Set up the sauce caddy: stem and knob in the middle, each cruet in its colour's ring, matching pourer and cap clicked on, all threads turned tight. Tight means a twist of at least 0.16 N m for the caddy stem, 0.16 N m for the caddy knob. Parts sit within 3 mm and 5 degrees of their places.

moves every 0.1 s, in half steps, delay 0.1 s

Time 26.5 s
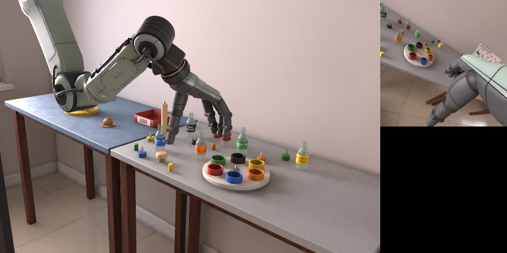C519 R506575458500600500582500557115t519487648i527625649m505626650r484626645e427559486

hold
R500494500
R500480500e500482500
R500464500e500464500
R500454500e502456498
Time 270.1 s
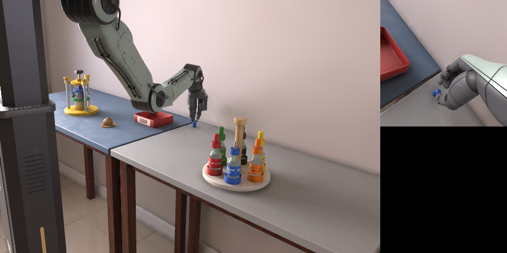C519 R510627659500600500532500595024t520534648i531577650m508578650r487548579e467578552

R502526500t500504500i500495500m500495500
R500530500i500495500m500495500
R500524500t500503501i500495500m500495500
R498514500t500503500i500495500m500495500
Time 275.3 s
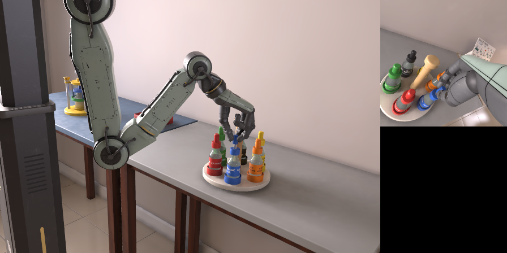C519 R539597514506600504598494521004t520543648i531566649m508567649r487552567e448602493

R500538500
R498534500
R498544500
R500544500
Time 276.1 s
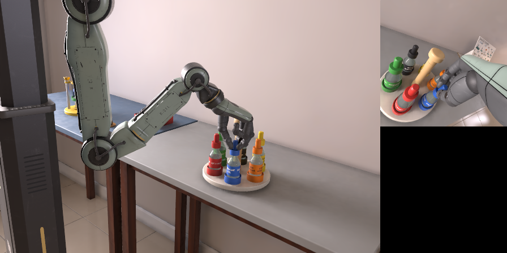C519 R539603514508600504597492521004t521544648i531566649m508567649r487552567e440603492

R498480500
R498480500
hold
hold
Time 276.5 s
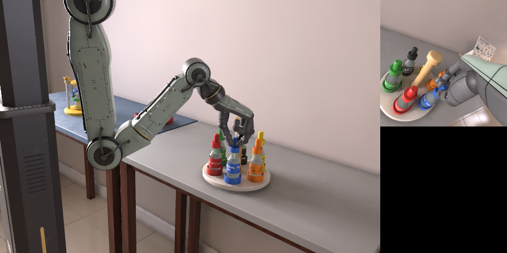C519 R539600514506600504597493521004t521543648i531566649m508567649r487552567e443603493

hold
hold
hold
R500508500t501518494i498491497m500491496
R500516500t500506498i499497499m500497499
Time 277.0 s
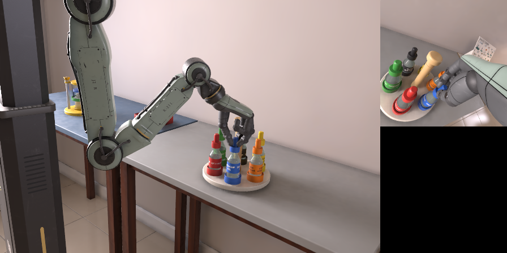C519 R539600514506600504597493521004t521543648i531566649m508567649r487552567e443602493

R500514500t500499500i499500500m500501500
Ri500501500
Rm500501500
Rt500500499i500501500m500501500
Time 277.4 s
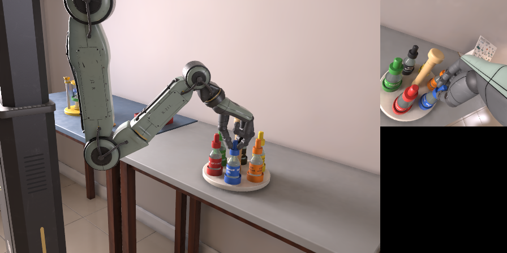C519 R539602514506600504597493521008t521541648i531568650m508568649r487552567e442603492

Rt500498500i500503500m500503500
Rt500494500i500508499m500508500r500498503
Rt499494500i499508499m500509500r500497507
Rt499496500i499505500m500505500r500497508
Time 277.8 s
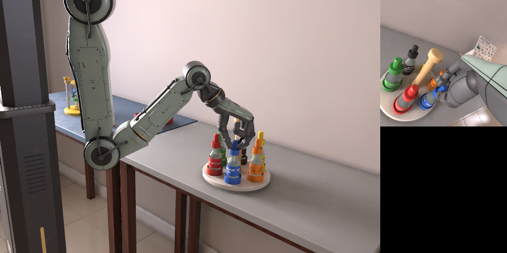C519 R539603514506600504598493521014t521539648i531571650m508572649r487551568e441603492

R500496500t499500501m500501501r500499507
R500478500i500500501r500500505
R500462500r500500504
R502462498500498502500
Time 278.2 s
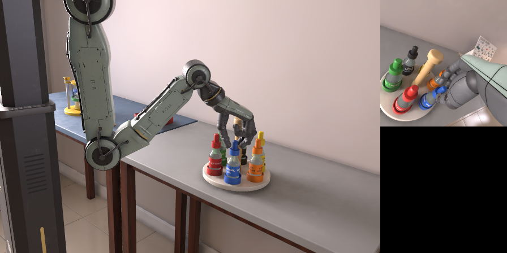C519 R539601514506600504598493521022t519536649i530577650m508577650r487549577e443602493

R509474493t500499500i500501500m500501500
R525480477498498502500t500495500i500505500m500505500
R539482458498498504500t500492500i500508500m500508500
R548476445497500506500t500490500i500510500m500510500
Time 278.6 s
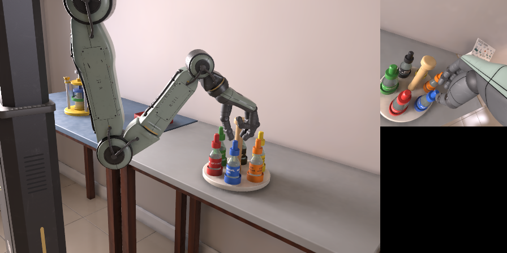C519 R541594512505600503597494522025t519534649i531578650m508578650r487548580e452602493

R551470443495502506500
R537480456495502506500
R519494474
R505498491498500502500
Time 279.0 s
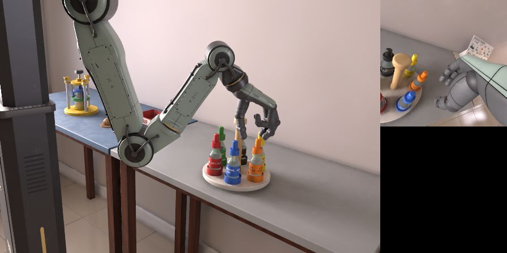C519 R551589500501600501598499522044t519525649i531588650m508588650r487548580e468598491

hold
hold
hold
hold
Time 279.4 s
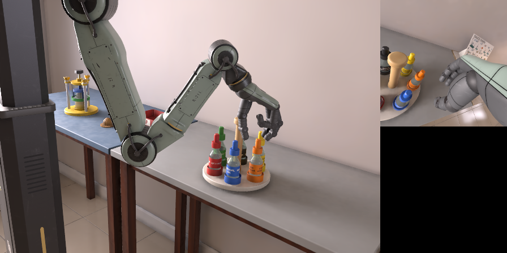C519 R552589499500600500598500522044t519525649i531588650m508588650r487548580e469598490

R500500500
hold
hold
hold
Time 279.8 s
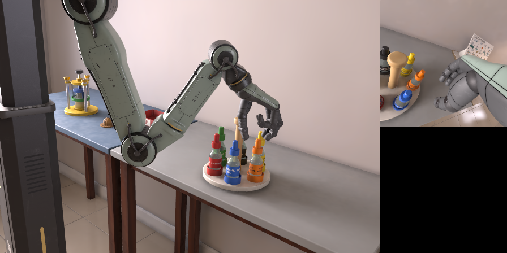C519 R552589499500600500598500522044t519525649i531588650m508588650r487548580e469598490

hold
hold
hold
hold
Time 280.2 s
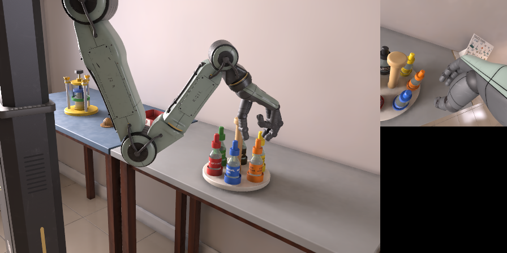C519 R552589499500600500598500522044t519525649i531588650m508588650r487548580e469598490

done
